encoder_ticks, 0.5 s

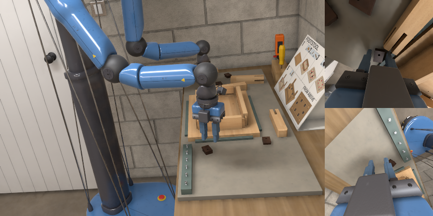R joints -11 24 70 0 -95 95, 572 -119 145, 0 0 -100, -100 -10 0, 30. L joints 47 -12 96 0 -84 10, 268 415 40, 0 0 -100, 84 -54 0, 42. Torso joints 831. Base. Camera 1050 -967 753, -55 71 -44, 82 56 -13
1921,2325,2847,2046,970,3134,30,2581,1912,3141,2051,1093,2164,42,831,0,0,2048

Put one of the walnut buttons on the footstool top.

1922,2325,2847,2046,970,3134,30,2581,1912,3141,2052,1093,2167,0,831,0,0,2048
